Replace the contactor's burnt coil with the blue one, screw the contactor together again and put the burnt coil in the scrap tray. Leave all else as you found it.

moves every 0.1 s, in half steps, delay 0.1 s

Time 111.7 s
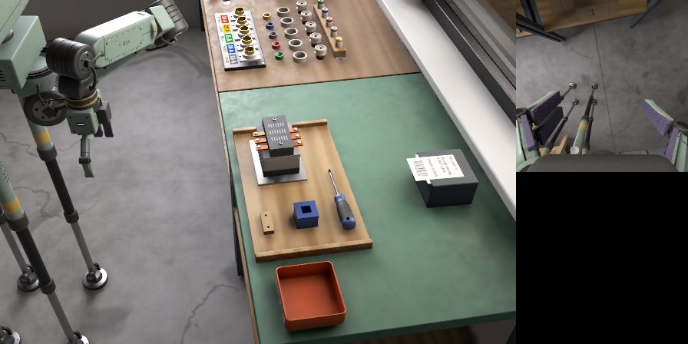C544 R408712487500600500497500400120e439677568

hold
R500494500
R500480500e500482500
R500468500e500466500
R500464500e500460500
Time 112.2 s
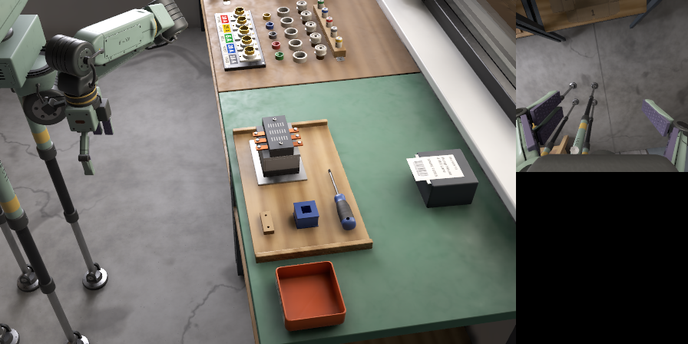C544 R408708487500600500497500400120e438673568

R500476500e500474500
hold
hold
hold
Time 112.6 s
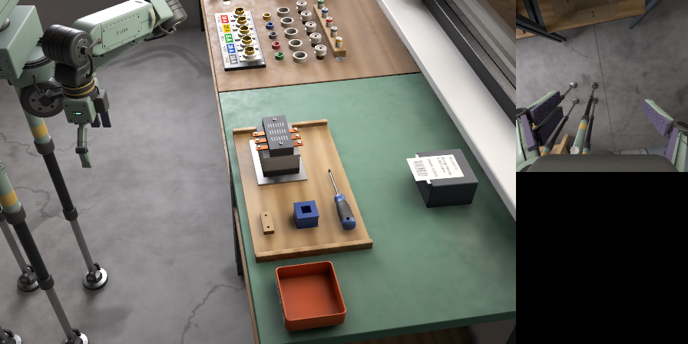C544 R408705487500600500497500400120e439670568

hold
hold
B502498502
B506493505
B511487510
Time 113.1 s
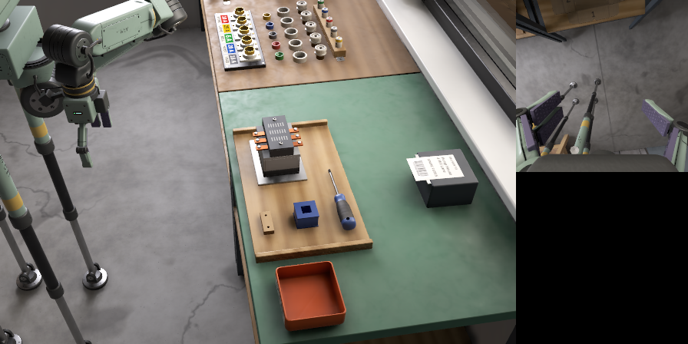C544 R408705487500600500498500400120e439670568

B516481514
B522475518
B526471522
B530466526
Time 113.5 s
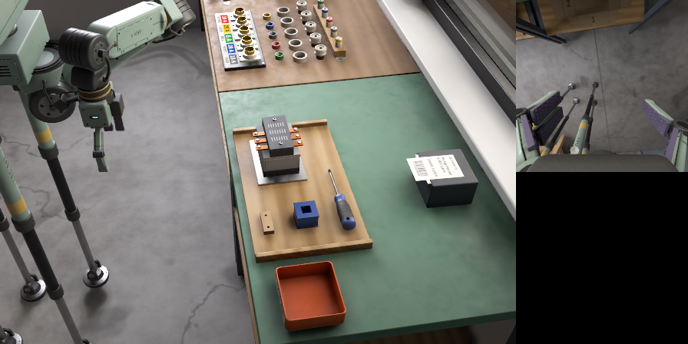C544 R420705483500600500503500400120e447670565

B533463528
B535461529
B536459531
B538458532
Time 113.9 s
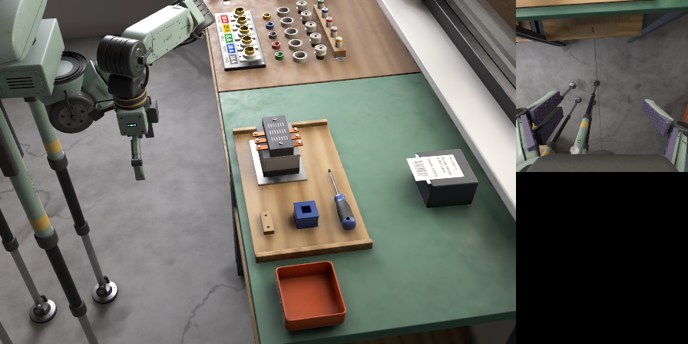C544 R437705477500600500510500401120e456670562

B537458531
B537459531
B535461530
B534463529
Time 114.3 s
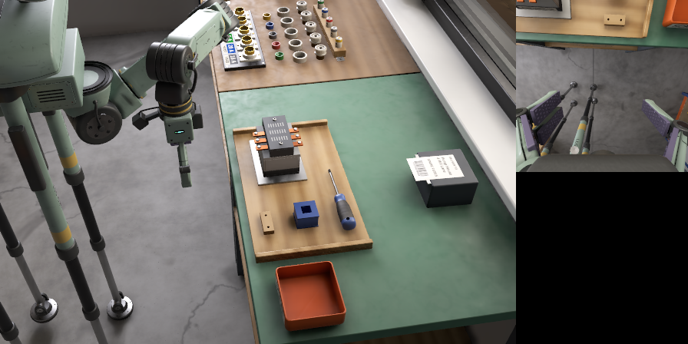C544 R462705471500600500520500402120e473670557

B531465526
B526470522
B522475519
B518480516
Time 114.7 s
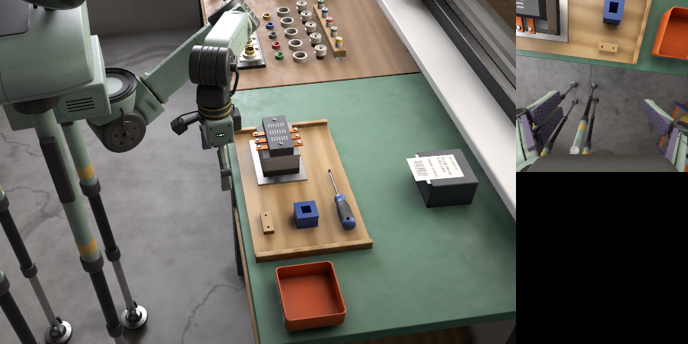C544 R477705469500600500526500404120e482670556

B513485512
B508491507
hold
hold
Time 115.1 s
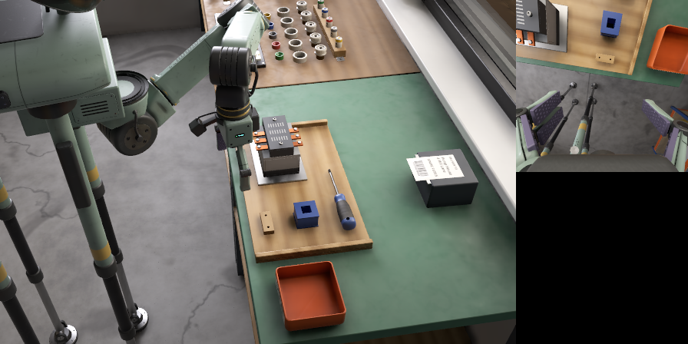C544 R484705469500600500529500404120e487670556

hold
hold
hold
R511498507500502500460
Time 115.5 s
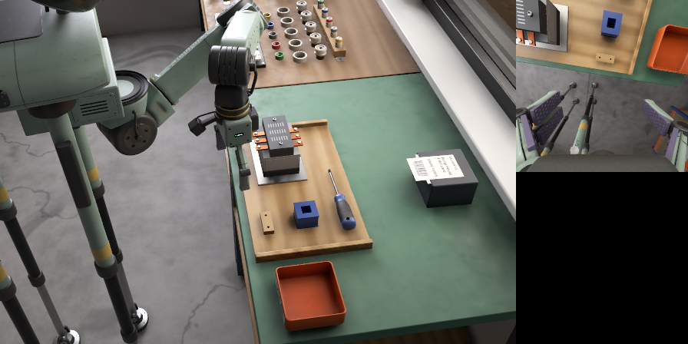C544 R484705469500600500529500404120e487670556

R524496519500504500460
R546490534500506500460
R566486549500508500500
R581484559500510500460e491526535
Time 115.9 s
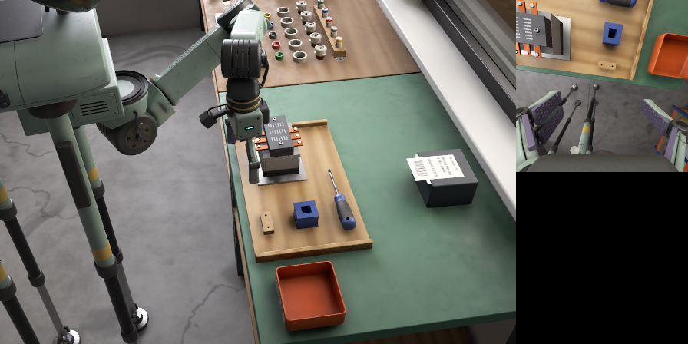C544 R491704474500600500526500403116e487673558

R587484563500512500460e475504537
R583484563502512498460e474496531
R573486558502510498460e477492523
R555490541500506498465e476482517
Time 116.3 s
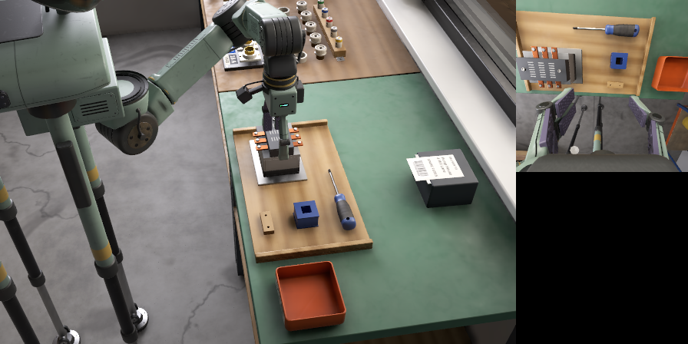C544 R508700487499600500518500402083e484675565

R537492527500504498500e481482510
R517496512
hold
hold
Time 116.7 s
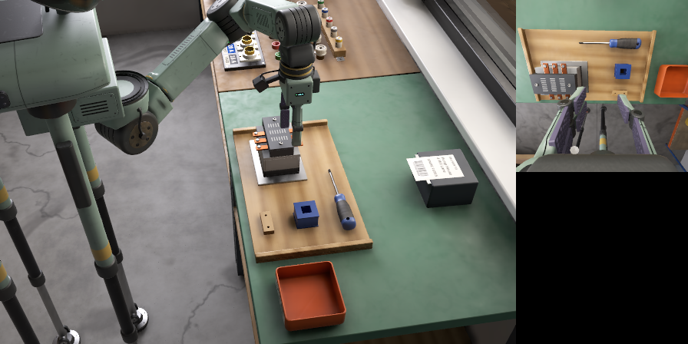C544 R515699492500600500515500401052e480673568

hold
R504502497500494500500
R511506493500484500500
R522520489500468500500
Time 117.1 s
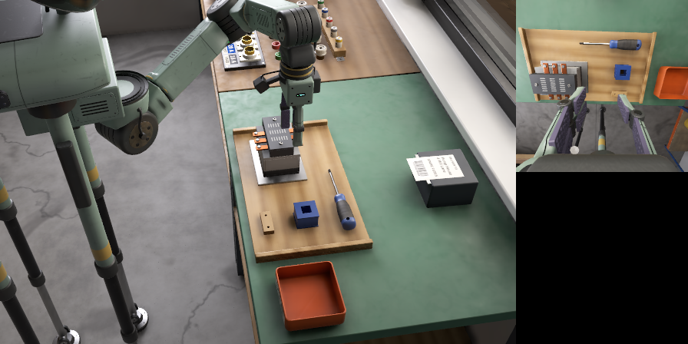C544 R515699491500600500518500402052e480673568

R530532484500454500500
R541546481500440500500
R545554478500432500500
R549562476500428498500
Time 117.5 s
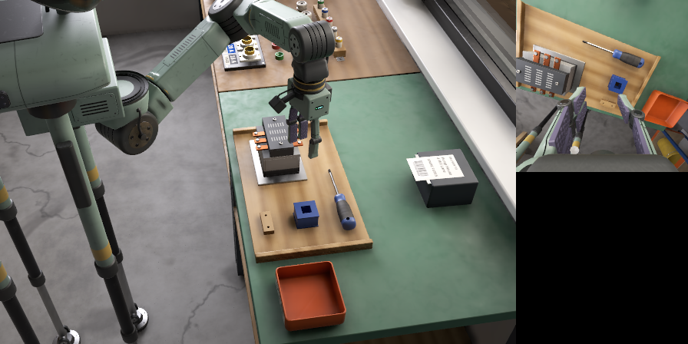C544 R523709487499600500558501418052e482671564

R547562476500428498500e529522479
R547562476498428498500e533530480
R547564476498428500500
R549566476500428500500
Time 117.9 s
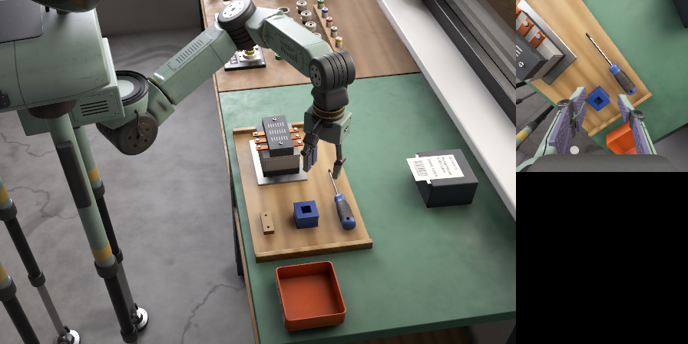C544 R532720483500600500588500452052e487675560

R547562478500430498500e531534476
R543556479498436498500e531542480
R537552482498444498500e525532481
R526534487500460498500
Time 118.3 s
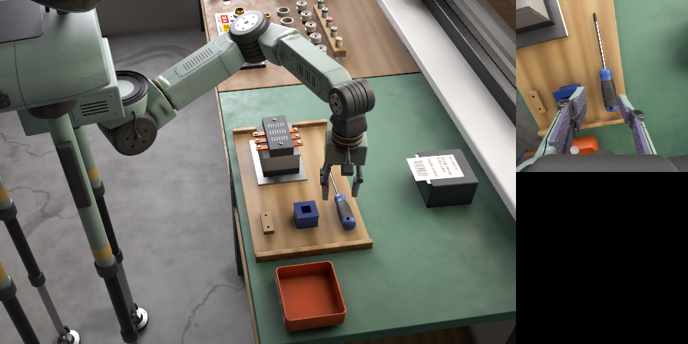C544 R542733478499600500600501499052e493680555

R515522492500476500500
R506510497500488500500
hold
hold
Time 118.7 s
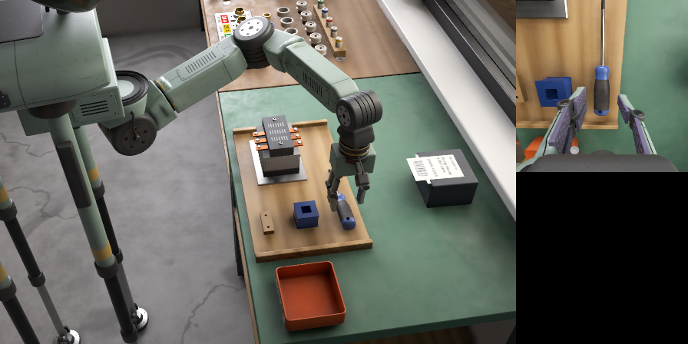C544 R544737477499600500599501515052e495682552

hold
hold
R500510500500502498500
R500522500498504498500
R500540500
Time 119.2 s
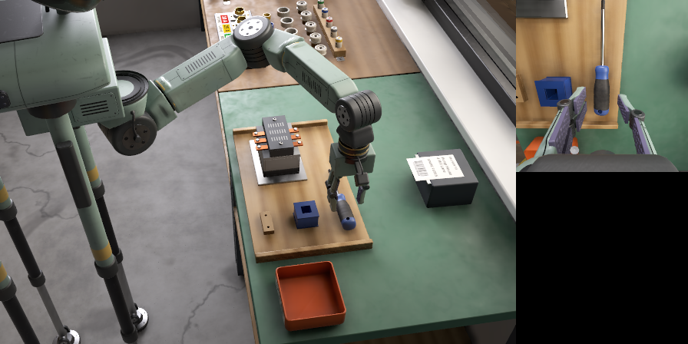C544 R544738477501600500599499514052e495683553

R500550500
R500544500
R500528500
R500512500
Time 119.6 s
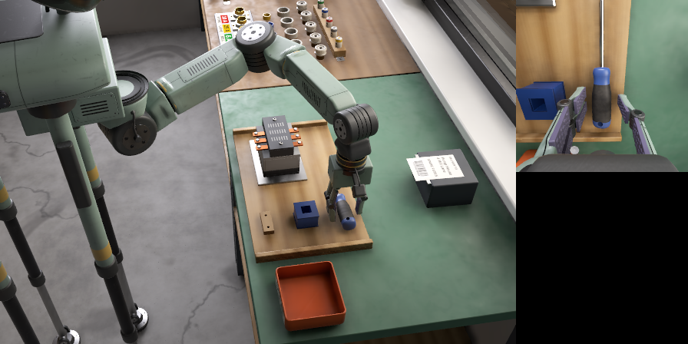C544 R544746477500600499599500513052e496687554

hold
R500500500
R500500500500500500478
hold
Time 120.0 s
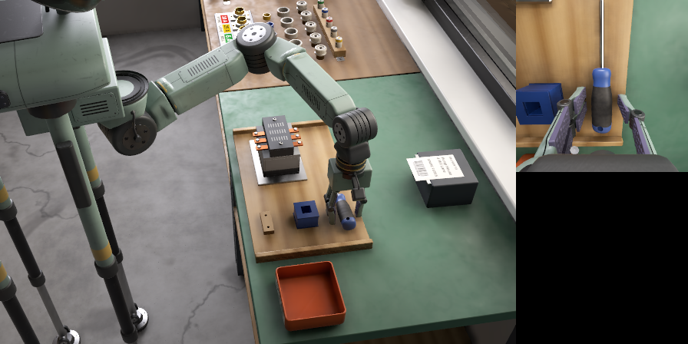C544 R544748477501600499599499513052e496687554

hold
hold
hold
hold
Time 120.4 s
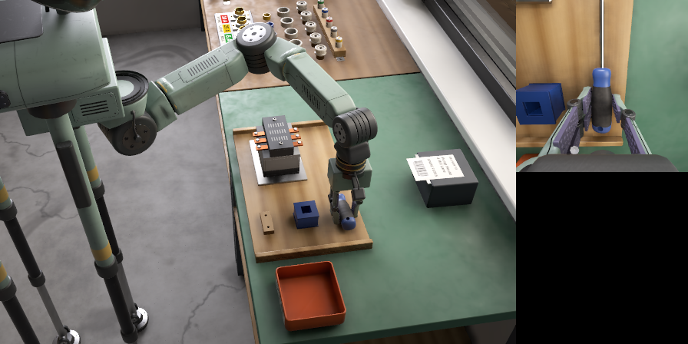C544 R544748477501600500599499513032e496687554

hold
R500500500500500500497
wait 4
R500488500
R496472499498500500500
R483454492488500498500
R466440484476500497500
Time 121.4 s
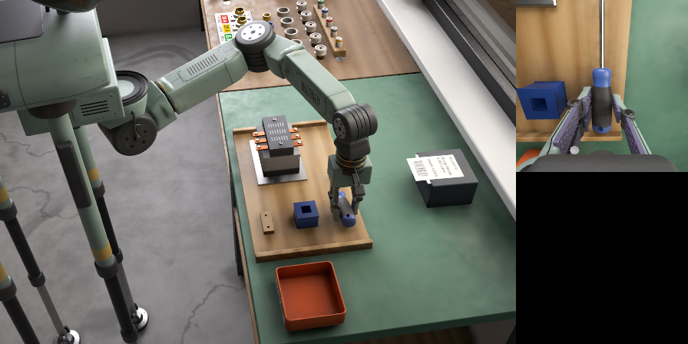C544 R544744476501600498599499513032e496686554

R452436478468500496500
R442438479464500495500
R431442487462500495500
R420446498464500495500
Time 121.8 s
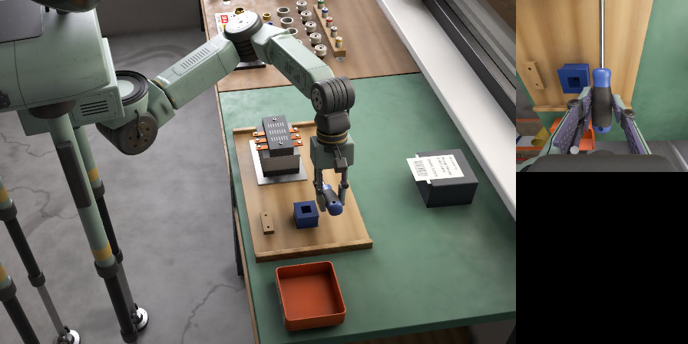C544 R531730472505596472599499513032e487687568

R414452509468500498500
R419458518474500499500
R442460531486500500500
R464456542
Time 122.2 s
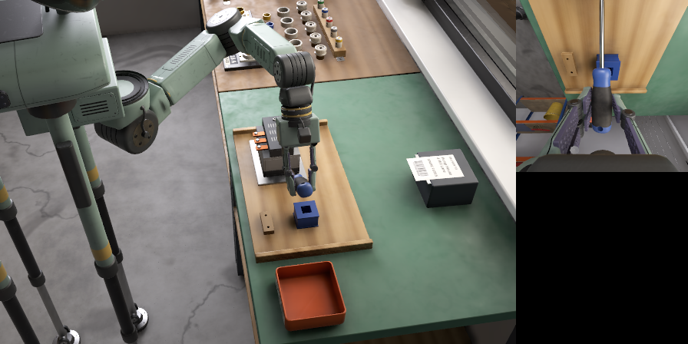C544 R517721475507589456599499514032e477691580

R482448546510500503500
R492442549522500505500
R494440550528502506500
R493442554528500504500
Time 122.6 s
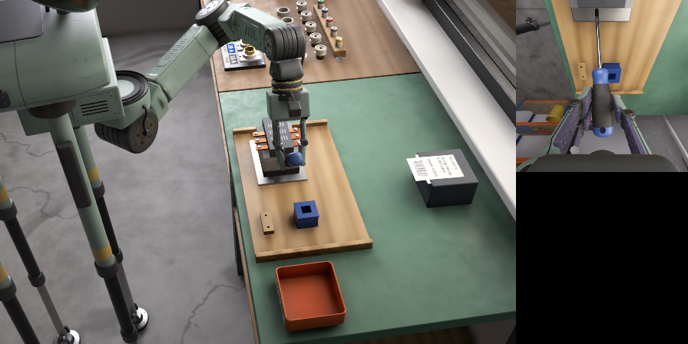C544 R513709486505594465599499514032e470683582

R491448557528500504500
R490454561530500506500
R492462560528500506500
R493470554524500503500
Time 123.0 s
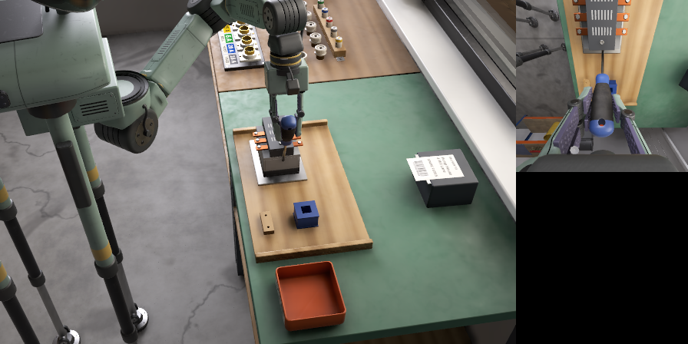C544 R511700497503598482599500514031e467675581

R494478548522500503500
R495486542518500502500
R495490536516500502500
R496490530512500502490
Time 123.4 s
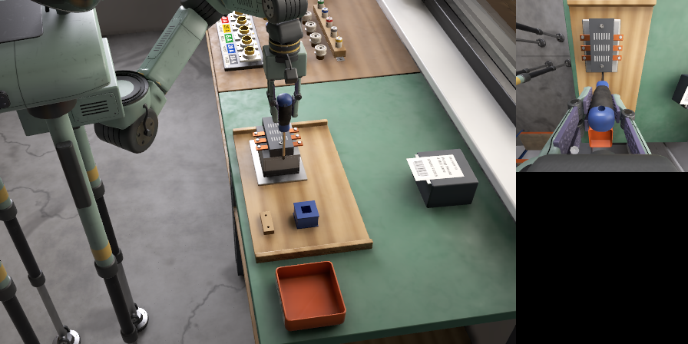C544 R510696507501600496599500513031e463668580

R498486514508500501490
R500478500504500501490
R501464492
R503452490
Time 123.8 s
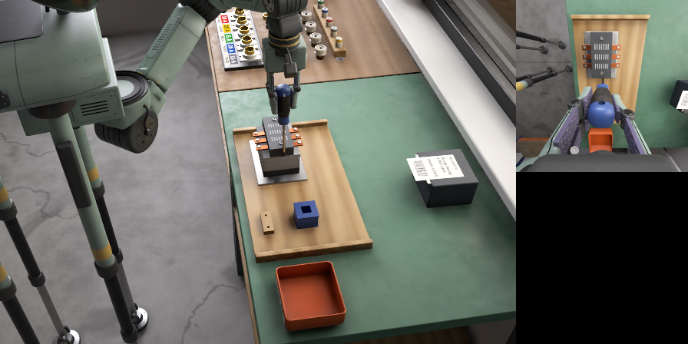C544 R509692508500600500599500514031e463667578

R501454492
R501468494
hold
R500496498
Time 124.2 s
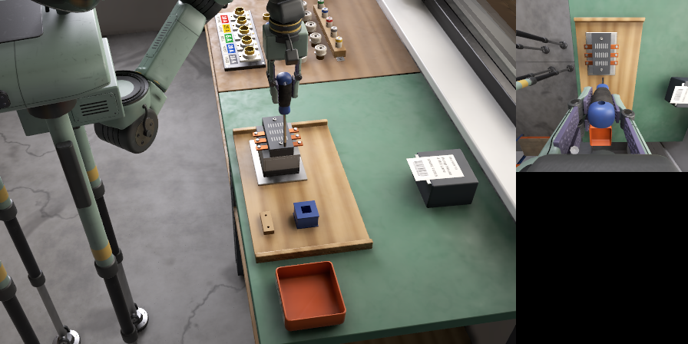C544 R510684507501600500599499513031e464662575

hold
hold
R499500504500524500500
R501500508500554500500
R498500514500584500500e515524508
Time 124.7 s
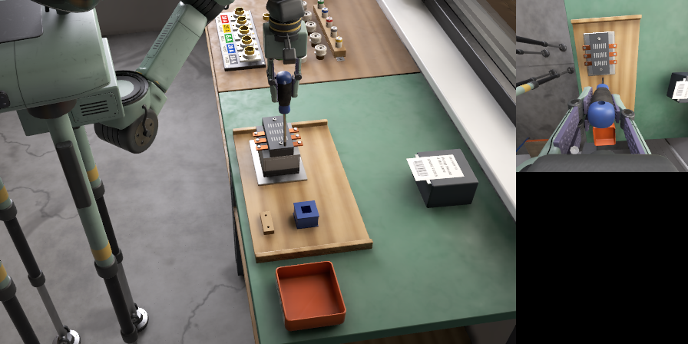C544 R510684507501600500600499502031e465663575

R496500518500606500500e495510511
R493500521502618500500e482500514
R495502524502618500500e482500514
R497502522500620502500e484500512
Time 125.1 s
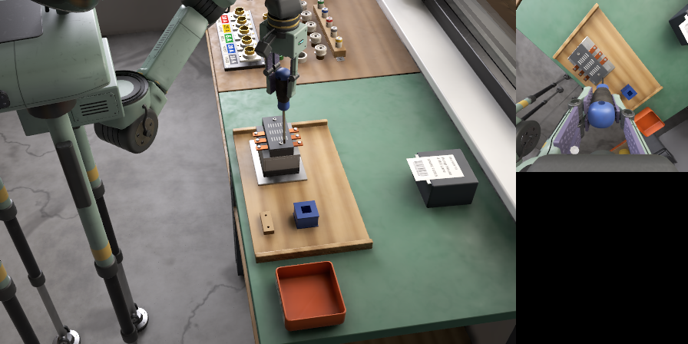C544 R509684511501600500574499432031e465666577

R498502518500618502500e487502510
R498502512500620500500e491502507
R501504508502622500500e496502503
R503504504502622500500e500500500
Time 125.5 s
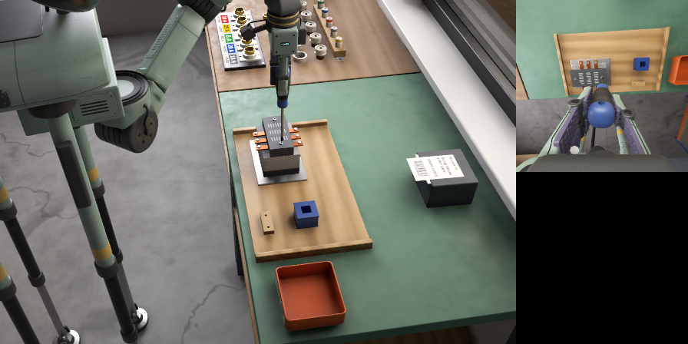C544 R509685515499600500485500401031e462667579

R504504501500610500500e500500500
R502502498500572500500
R500500500500528500500
Re496498501
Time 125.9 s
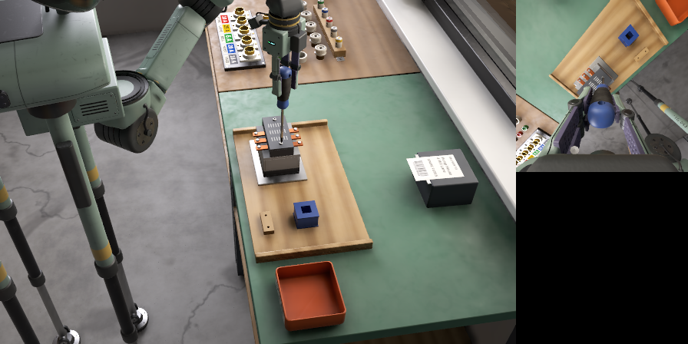C544 R509685515499600500438500422031e463667579

hold
hold
R498506500500498498500
R496512501498494498500
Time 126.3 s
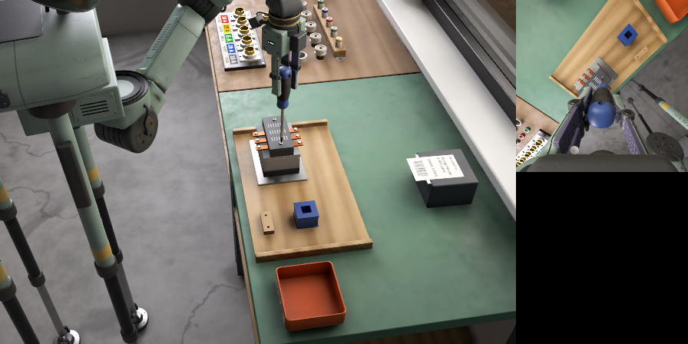C544 R509685515499600500437500422031e462667579

R496512501498476498500
R498508500500452500500
R500508498500422500500
R498508498500398500500e470472496
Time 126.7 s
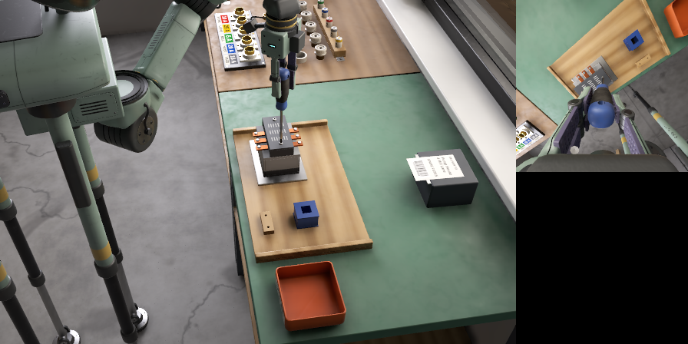C544 R508687515501600500465500406031e457663580

R498508498500384500500e484486498
R499508496500382500500e492494499
R501508496500384500500e500500500
R501506496500386500500e506504501
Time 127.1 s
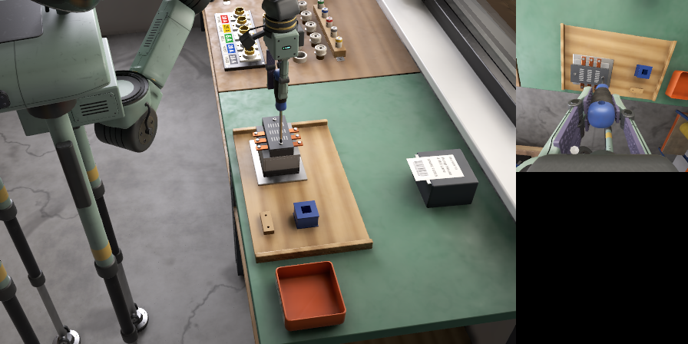C544 R508687514500600500545500411031e455661579

R501506496500384500500e508508501
R501506496500384500500e500500500
R502506496500384500500e500498498
R502506496500384500500e506502499
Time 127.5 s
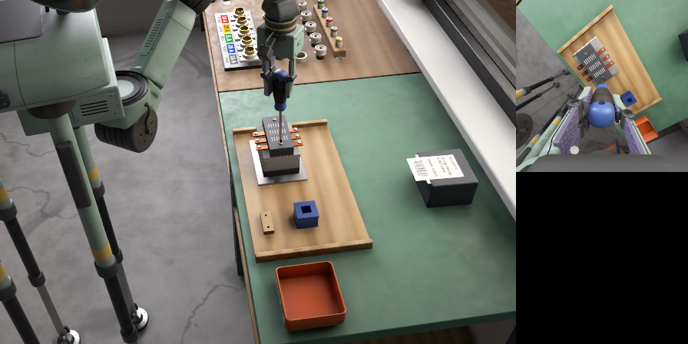C544 R508687513500600500593500463031e456661579

R504506497500384500500e504502499
R504506499500384500500e502500500
R506506499500382500500e506504501
R506506499500384500500e508508501
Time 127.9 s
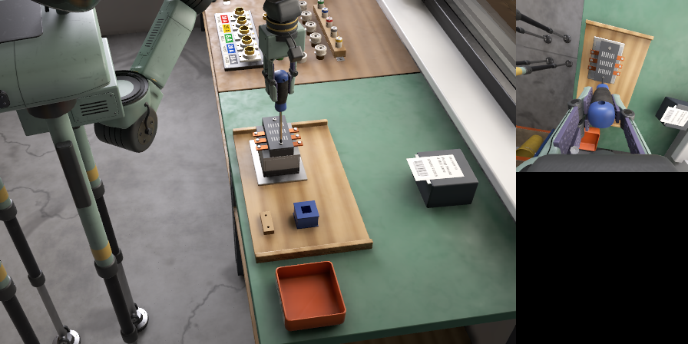C544 R508687513500600500585500553031e457661578

R506506501500384500500e504504501
R506506501500384500500e504506502
R504506502500384500500e498500502
R504506502500384500500e498502502
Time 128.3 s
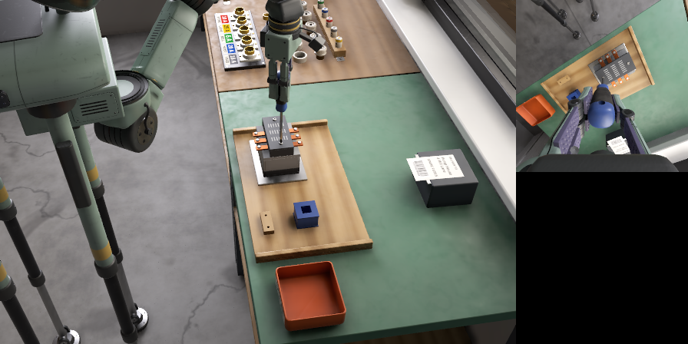C544 R509687513499600500528500596031e458661578

R504506502500384500500e496500503
R503506504500386500500e500502502
R501506504500386500500e501506504
R501506504500384500500e497506506
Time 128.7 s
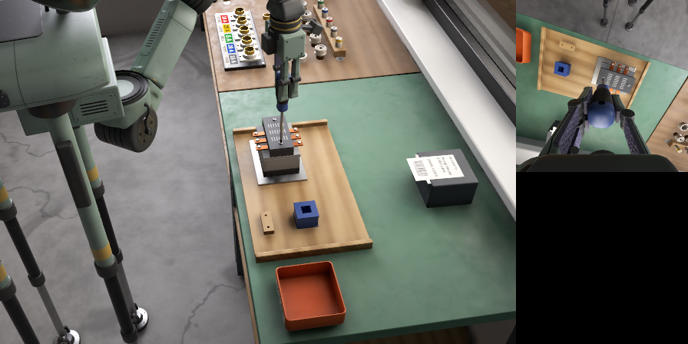C544 R510687514500600500449500586031e457661578

R501506504500382500500e499506504
R499506504500390500500e492498503
R500506502500432500500
R500506500500470500500
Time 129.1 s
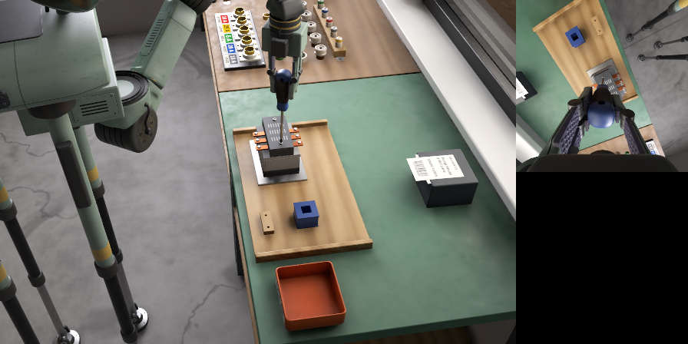C544 R510687514500600500403500525031e457661578

hold
R502506500
hold
R500500500
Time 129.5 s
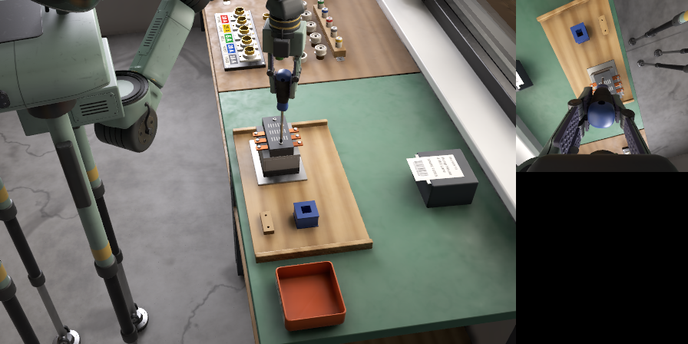C544 R510687514500600500402500519031e455660578

R500494500
R500490500
R500488498500504500500
R500494498500526500500
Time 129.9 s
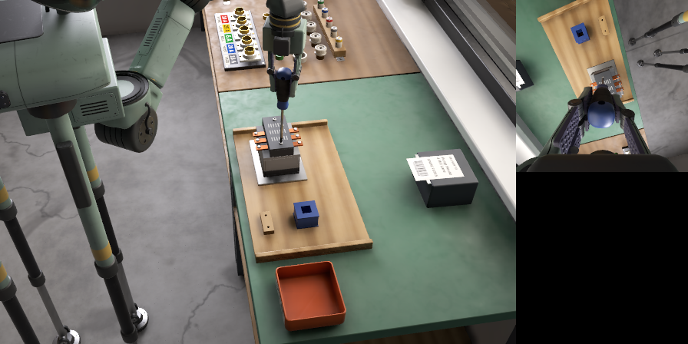C544 R510685515500600500402500520031e455659578

R500498498500552500500
R500500498500586500500
R501500496500610500500e544542504
R501500496500622500500e526524499
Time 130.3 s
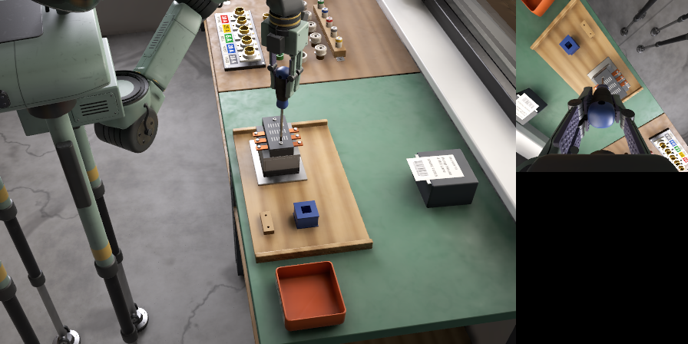C544 R510685514500600500428500569031e463666579

R499500496500624500500e508504497
R497500496500626500500e500498498
R497500496500624500500e500498500
R496500498500624500500e500498500
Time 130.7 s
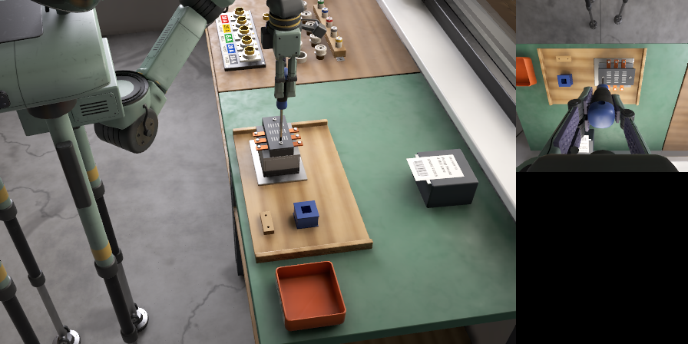C544 R509685513499600500498500600031e464667578

R496500499500624500500e498498500
R496500499500622500500e496500501
R496500501500622500500e498500502
R496498501500626500500e498500502
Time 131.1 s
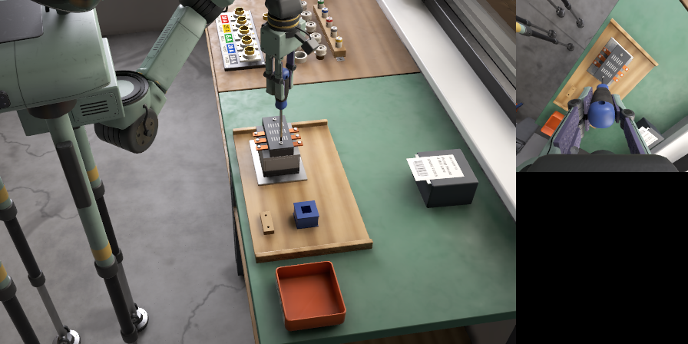C544 R509685513500600500576500564031e463667578

R496500501500624500500e496498501
R498500502500624500500e496500501
R498500504500624500500e496500503
R498500504500626500500e498502504
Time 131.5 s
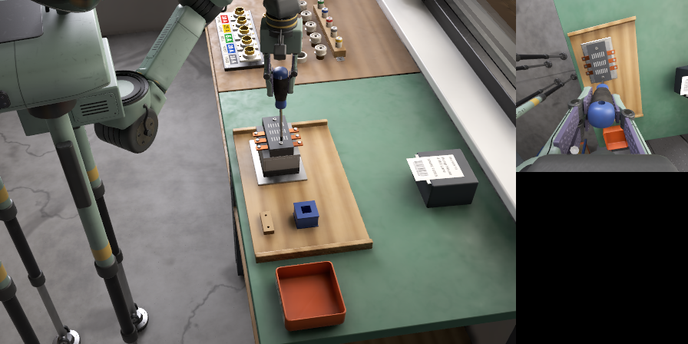C544 R508685513500600500595500470031e463667579

R499500504500626500500e498500504
R501500504500626500500e498500502
R501498504500626500500e498500502
R501500504500624500500e498502502
